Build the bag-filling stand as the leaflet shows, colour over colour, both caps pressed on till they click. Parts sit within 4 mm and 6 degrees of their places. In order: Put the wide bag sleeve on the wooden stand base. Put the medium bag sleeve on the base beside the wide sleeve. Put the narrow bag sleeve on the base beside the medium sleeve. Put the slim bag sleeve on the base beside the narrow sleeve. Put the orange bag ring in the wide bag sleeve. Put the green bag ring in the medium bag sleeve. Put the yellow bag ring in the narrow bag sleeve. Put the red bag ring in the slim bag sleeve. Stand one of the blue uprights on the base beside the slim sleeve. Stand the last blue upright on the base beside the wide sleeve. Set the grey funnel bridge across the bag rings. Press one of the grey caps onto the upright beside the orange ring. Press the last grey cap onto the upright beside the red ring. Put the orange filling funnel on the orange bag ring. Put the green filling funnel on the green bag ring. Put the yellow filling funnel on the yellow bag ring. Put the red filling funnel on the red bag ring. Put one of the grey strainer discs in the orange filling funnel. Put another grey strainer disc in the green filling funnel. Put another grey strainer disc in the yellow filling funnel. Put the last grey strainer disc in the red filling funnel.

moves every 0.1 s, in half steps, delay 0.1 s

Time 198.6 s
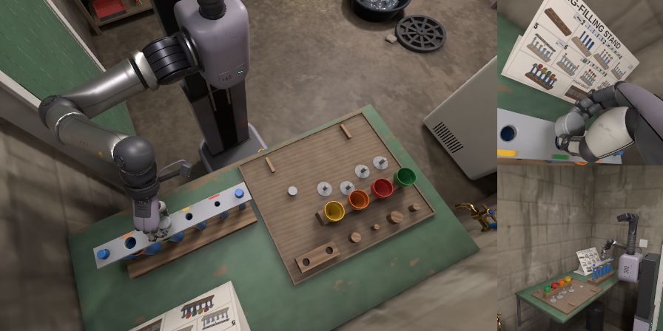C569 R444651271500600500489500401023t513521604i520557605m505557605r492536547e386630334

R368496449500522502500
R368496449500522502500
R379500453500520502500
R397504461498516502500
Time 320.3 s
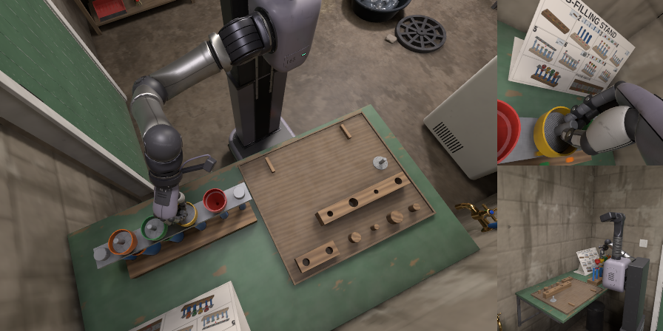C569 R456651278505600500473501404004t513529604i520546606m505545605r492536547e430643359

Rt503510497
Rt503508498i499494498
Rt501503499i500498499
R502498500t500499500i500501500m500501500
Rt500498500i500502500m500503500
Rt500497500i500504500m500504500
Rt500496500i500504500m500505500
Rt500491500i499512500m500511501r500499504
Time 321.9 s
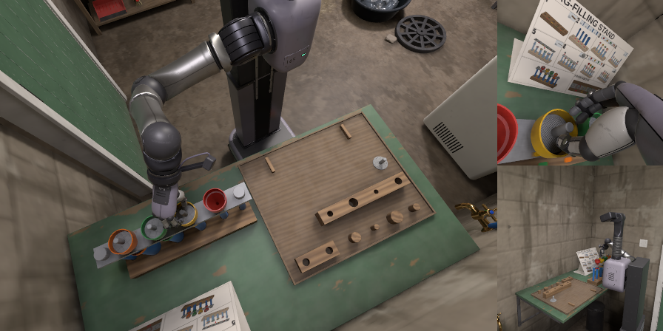C569 R457647278505600500473501404026t513520605i520559606m505558605r492534555e430642358

R597478534498474500500
R620498541500468500500
R633516545500466502500
R635526546500466502500
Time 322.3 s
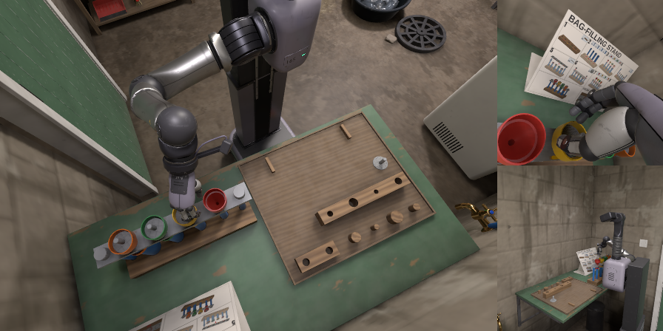C569 R470642282505600499484500401026t513520605i520559606m505558605r492534555e431638355

R637534546500466500500
R637538546500464500500
R635544544500464500500
R633546545500466500500
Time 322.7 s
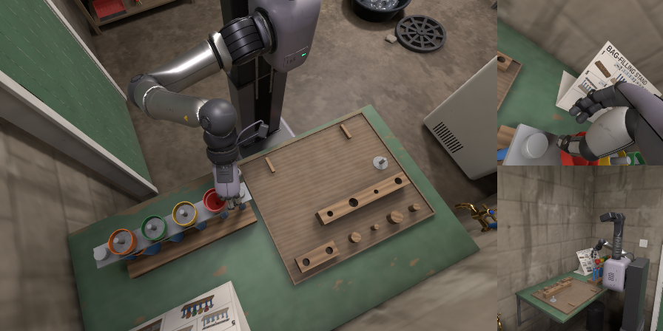C569 R492647289504600500504500400026t513520605i520559606m505558605r492534555e432634352

R632550543500466500500
R632550543500466500500
R634550542500466500500
R634548542500466500500
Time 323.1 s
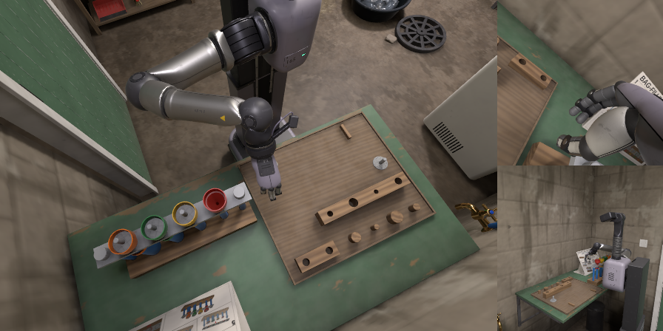C569 R513655296503600501523500403026t513520605i520559606m505558605r492534555e437625346

R634550542500466498500
R632550543500466498500
R633550545498466498500
R633550545498466500500e614462440
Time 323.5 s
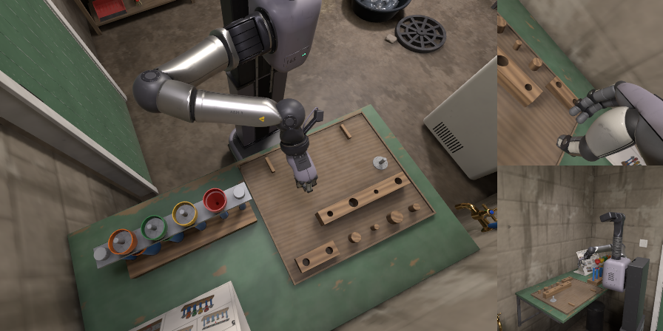C569 R537664304502600501543500410026t513520605i520559606m505558605r492534555e454610334

R633548545498464500500e621470447
R635548544500464500500e627484452
R633548547500466498500e628492460
R633548549500466498500e630504468
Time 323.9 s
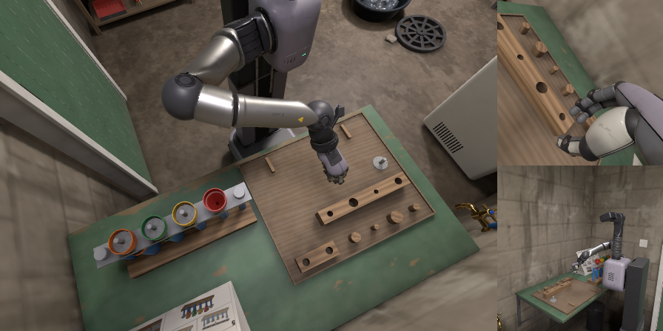C569 R556671310501600501558500419026t513520605i520559606m505558605r492534555e469606327

R633548549498466498500e632512475
R633548549498466500500e632520484
R632548551498466500500
R632548551500466498500
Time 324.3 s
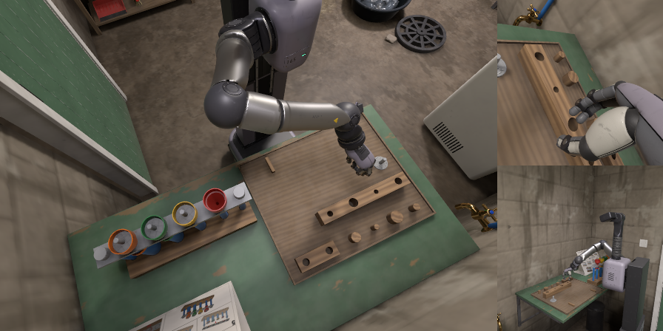C569 R577680318500600501572500431026t513520605i520559606m505558605r492534555e490607322

R630548553500464498500
R624546551498466498500
R608542546498472498500e596542518
R588538536498478498500
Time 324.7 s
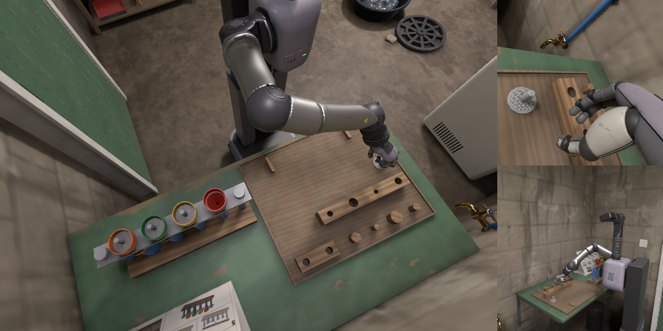C569 R598688326500600501584501446026t513520605i520559606m505558605r492534555e511612324

R563538525500484498500
R541536518500490498500
R521526510
hold
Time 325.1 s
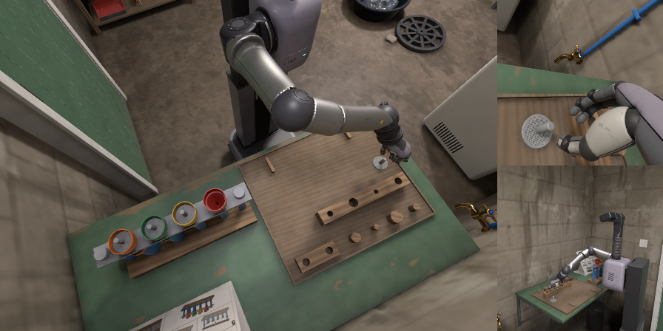C569 R610695331500600500590500455026t513520605i520559606m505558605r492534555e522618326

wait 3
R500498502
hold
R498498502
hold
hold
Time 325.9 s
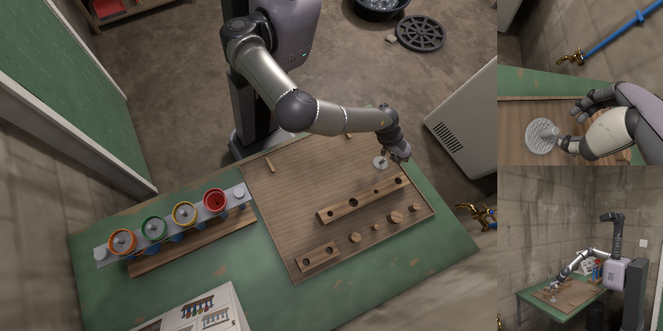C569 R611696332500600500590500456026t513520605i520559606m505558605r492534555e523620327

hold
R498518502
R498538502498498502500
R498550502
R501548504
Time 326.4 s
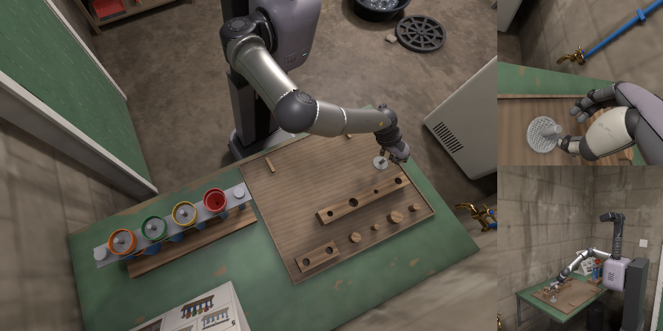C569 R611699332500600500590500456026t513520605i520559606m505558605r492534555e523621326

R500532502500500500500
hold
hold
R498500502
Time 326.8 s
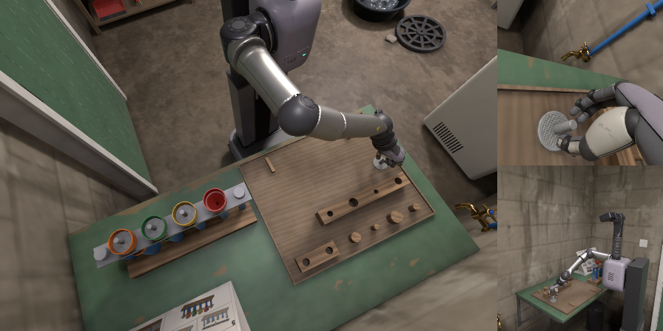C569 R611705332499600500590500457026t513520605i520559606m505558605r492534555e525624327

hold
hold
R500500502t500506500i500493500m500495500
hold
Rt500506500i500493499m500495500
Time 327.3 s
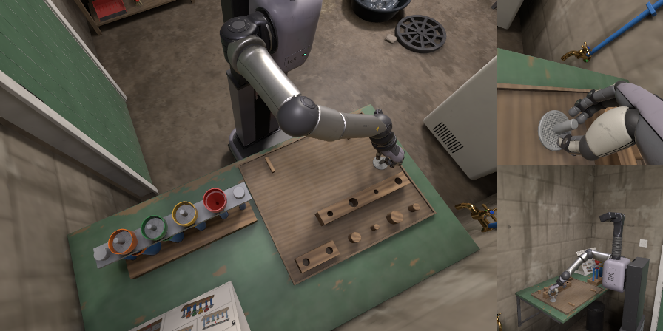C569 R610705332500600500590500457021t513522605i520556606m505556605r492534555e525625327

Rt500505500i500492499m500495500
Rt500505500m500495500
Rt500505500i500495500m500495500
Rt500501500i500500499m500495500
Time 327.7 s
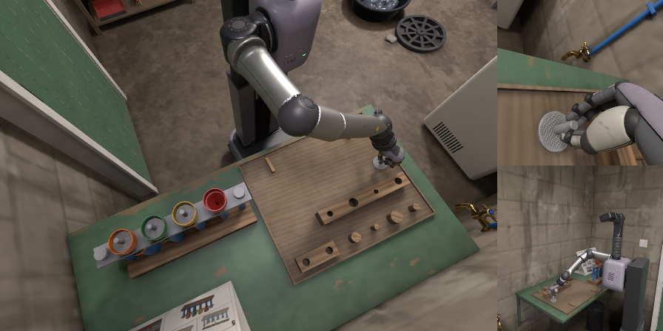C569 R611705332500600500590500457009t513528605i520548606m505550605r492534555e525625327

Rm500495500
Rm500495500
Rt501507498i500497500m500499499
Rt501513497i499495500m500498498r500500498
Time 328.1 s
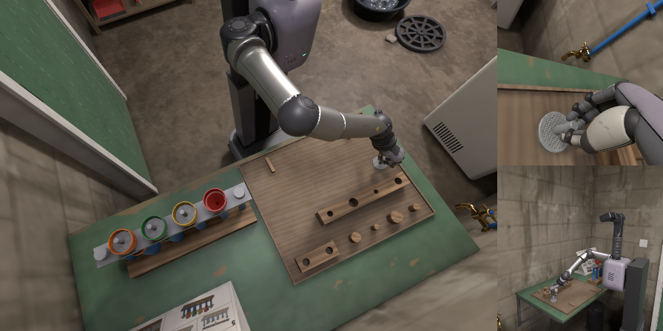C569 R611705332500600500590500457007t512527605i520548605m505546606r492534555e525625327

Rt501509498i500497500m500500499
R498488500t500508498i499496499m500497498r500500497
R494470499500502500500t500508497i499495498
R476450491500506500500i499494498m500495498r500500498
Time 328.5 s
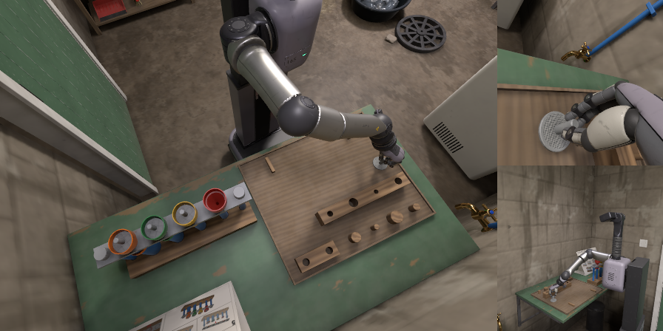C569 R610705332499600500590500457005t513530605i520548606m505547605r492534553e525625327

R451436480500514500500m499496498r500500498e445458481
R424432470500520500500r500500498
R401434460500526500500
R390436454500528500500t502510497i498495498m500496498r500500498
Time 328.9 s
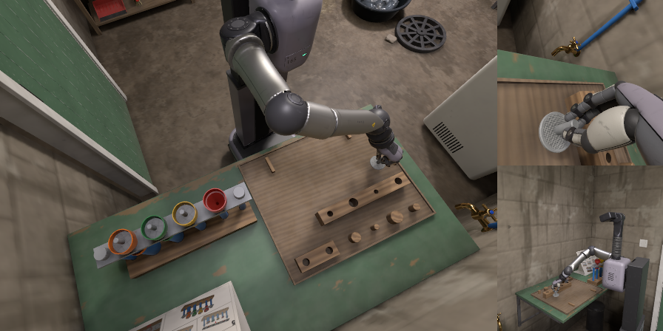C569 R600693327500600500585500448004t512530604i521547605m505547605r492534550e514616323

R383438454500530500500t502511497i498494498r500501498
R382438454500532500500t502512496m500495497e382460495
R382438456500532502500r500501498e380466502
R382438456500532502500i498493497m500495498
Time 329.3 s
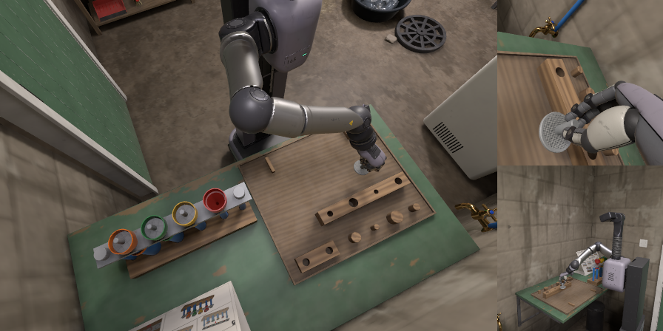C569 R583685320501600500577499436004t512531604i520547606m505547605r492535548e500610322

R380438459500532502500r500501499
R380438459500532502500
R380438459500532502500
R381438461500530502500e378504539
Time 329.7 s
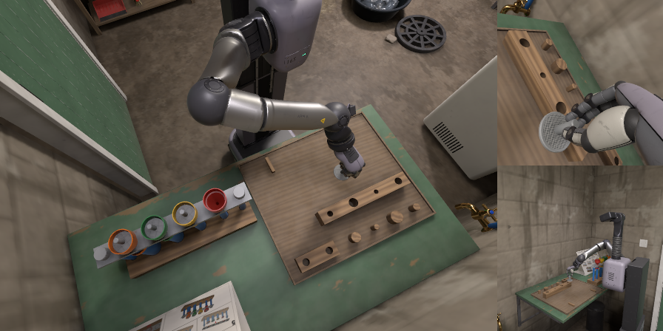C569 R561673312500600500562500421004t512531604i520548605m505547605r492536547e474605326

R381440461500530502500
R379440463500530502500
R379440463500532502500
R379438463500532502500
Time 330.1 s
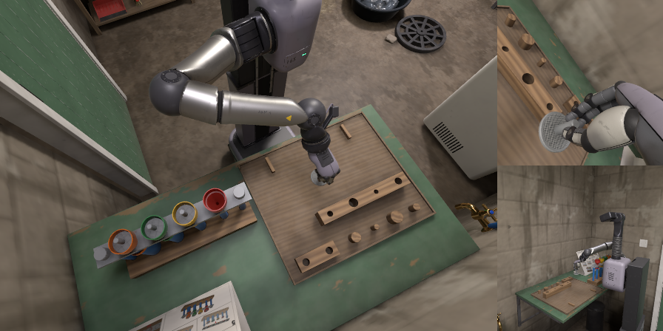C569 R544665306500600500550500413004t512531604i520548605m505547605r492536547e459607331

R379438463500532502500
R380438465500532502500t501510497i499492497
R380440465500532502500
R380438465500532502500
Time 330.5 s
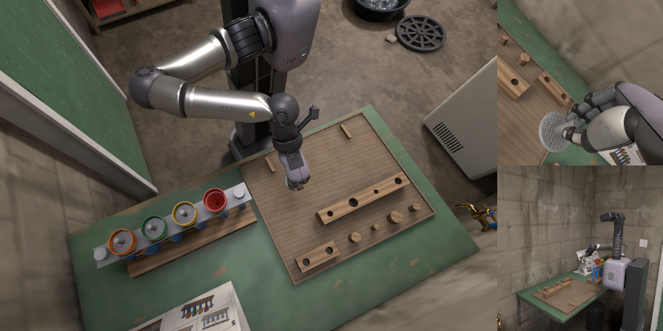C569 R524655300500600500533500406004t512531604i520547605m505547605r492536547e444614340

R378438465500530502500
R376440468500530502500
R374442468500532502500
R374450468500532502500
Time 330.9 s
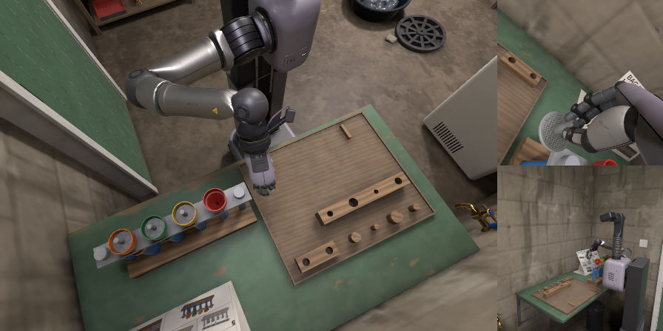C569 R504645294500600500516500401004t512530605i521547605m505547605r492536547e436625347

R372462469500534502500
R379476471500532502500e485540524
R394492476500528502500e485536526
R420508483500520502500
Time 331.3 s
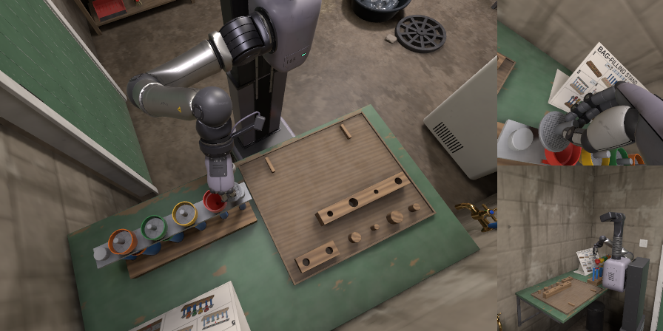C569 R484639289501600500498500400004t512530605i521547605m505547605r492536547e433633352

R448524489500514502500
R472528494t501509497m500497498
Rt501507498i498495498m500498499
R496510499
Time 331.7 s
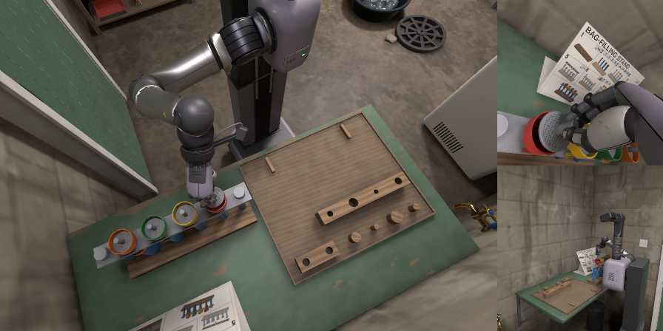C569 R475642287500600500491500400004t512530605i521547605m505547605r492536547e431637355

Rm500497499
hold
hold
hold
hold
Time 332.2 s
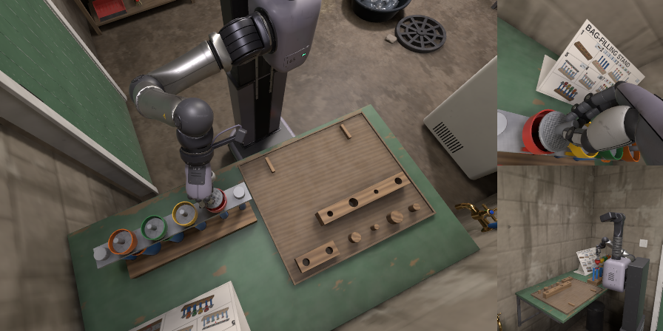C569 R474643287500600500491500400004t512530605i520547605m505547605r492536547e431638356

hold
R504498499
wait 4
R502502502502500500500
R504504499506500499500
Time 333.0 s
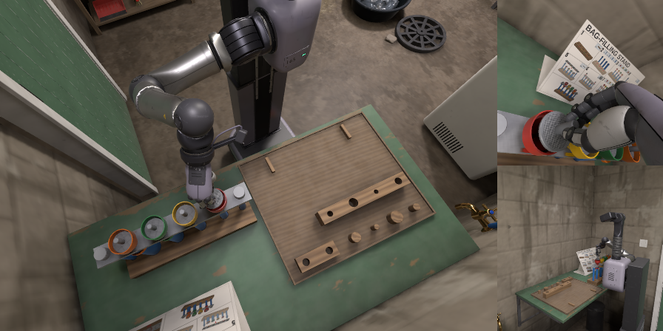C569 R474643287500600500491500400004t512530605i520547605m505547605r492536547e431638355

R505508497508500498500
R505510497508500498500
R504512499
R502512500
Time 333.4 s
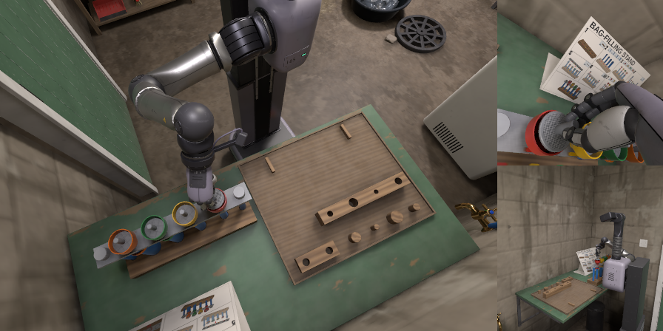C569 R475645286501600504491504401004t512530605i520547605m505547605r492536547e431637355

R502512502
R502512502
R502512502
R502512502
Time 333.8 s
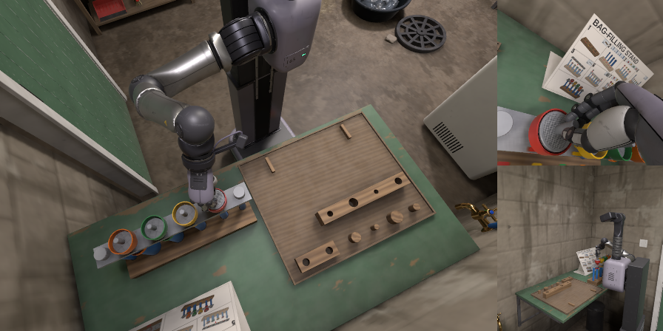C569 R475647286501600505491505401004t512530605i520547605m505547605r492536547e431638355

R502514502
R502514502
R502512502
R502512500
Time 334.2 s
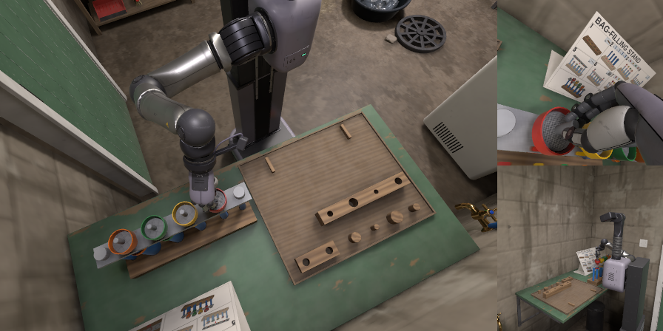C569 R475649286501600505491505401004t512530605i520547605m505547605r492536547e431639356

R502510500
hold
hold
hold
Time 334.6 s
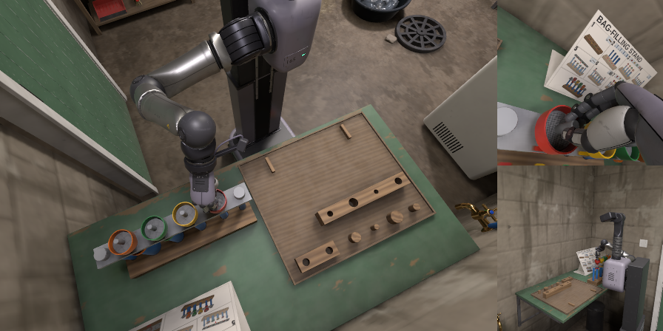C569 R475651286501600505491505401004t512530605i520547605m505547605r492536547e430640356

Rt502510497i499494498
Rt501507498i499496498m500498499
R502498502t500502500i500499500m500499500
Rt500499500i500501500m500501500
R502496502t500497500i500503500m500503500
Rt500496500i500504500m500504500
Rt500495500i500506500m500506500r500500501
Rt500494499i500507500m500508500r500499504
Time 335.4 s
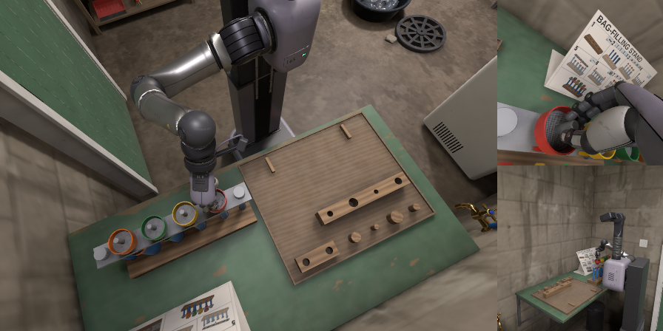C569 R475651286501600505491505401010t512527605i520549605m505549605r492536547e430640356

Ri500506500
Rr500499505
Rr500499504
R502484500t501491500i500509500m500509500r500499504
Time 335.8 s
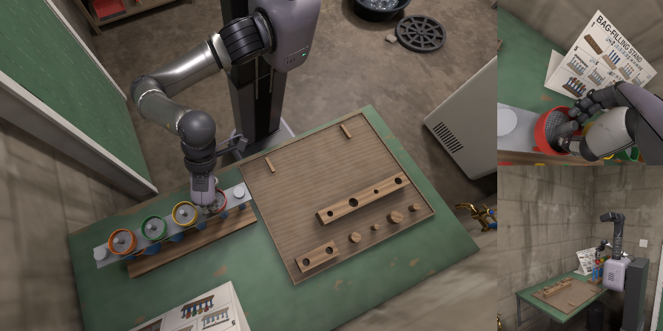C569 R475650286501600505491505401023t512522604i520557605m505557605r492535551e430640356

R502462502500502500500t501483500i500517500m500517500
R507440505500508500500t500476500i500524500m500524500
R516430507500518500500t500475499i500524499m500525500
R525434511498530500500
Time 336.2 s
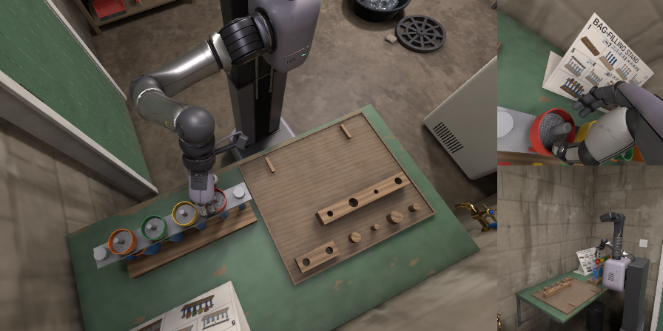C569 R475646286501600505489505401053t513507605i520572606m505572606r492534555e431637355

R532446516498538502500i500508499
R537456519497544503500
R539460518497546503500
R539462518497548503500
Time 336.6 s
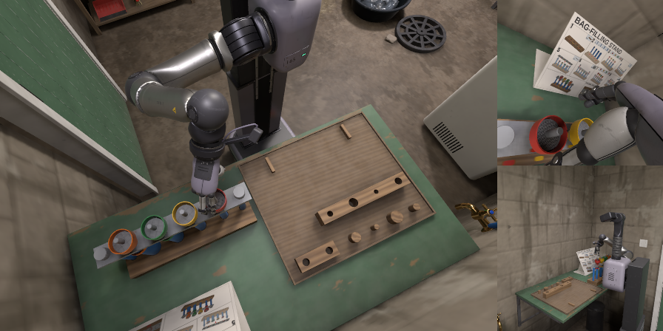C569 R480636288501600504471504404081t513490603i520589604m505589605r492534555e434629350

R539464518498548502500
R543466519498546502500e533420481
R541466518498546502500e535406490
R537464519497546503500e535398503
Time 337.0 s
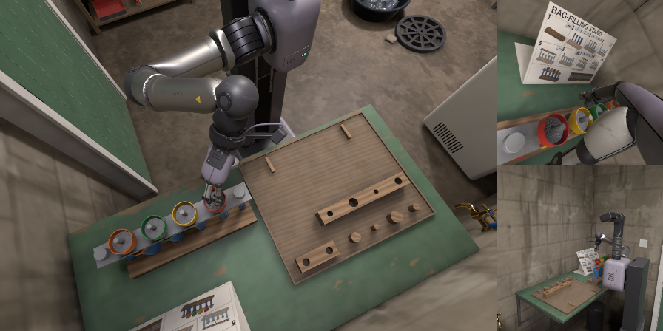C569 R486631291501600502446503416081t513490603i520589604m505589605r492534555e439618345

R532464517496546501500e539402508
R526470517498538500500e535420509
R521478512498528500500e528444506
R514488507500516500500e519466504
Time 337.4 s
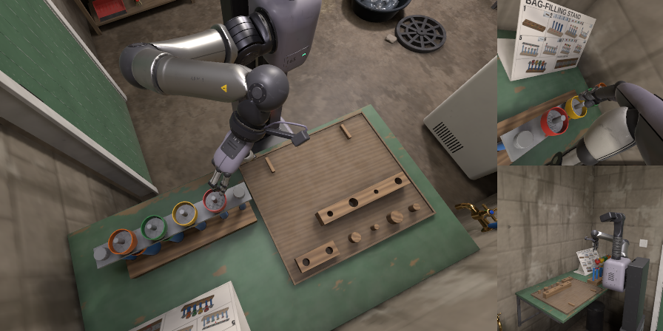C569 R491625294501600500427501431081t513490603i520589604m505590605r492534555e445602346

R507494505500508500500
hold
hold
R502498502
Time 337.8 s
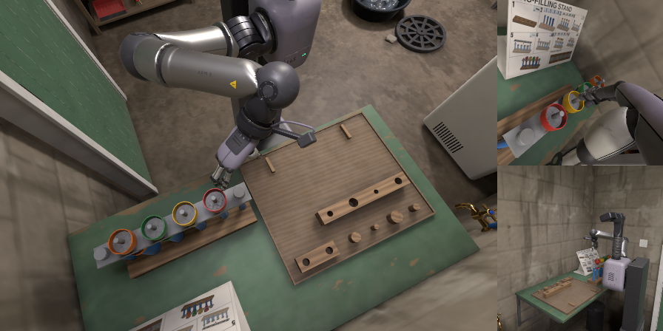C569 R493624294501600500422501437081t513490603i520589604m505590605r492534555e447598346

hold
hold
hold
hold
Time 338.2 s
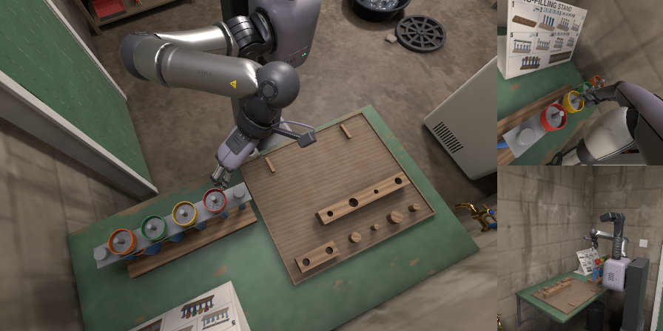C569 R493624294501600500422501437081t513490603i520589604m505589605r492534555e447597346

hold
hold
hold
hold
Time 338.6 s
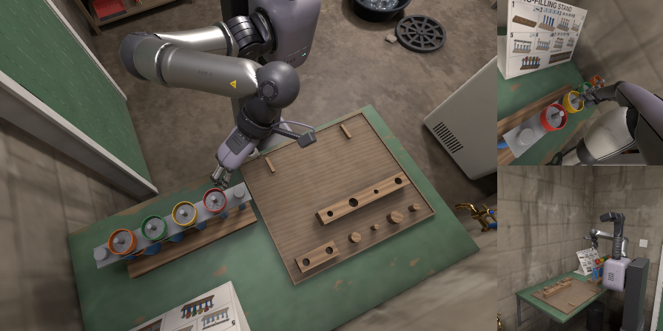C569 R493624294501600500422501437081t513490603i520589604m505590605r492534555e447597346

done
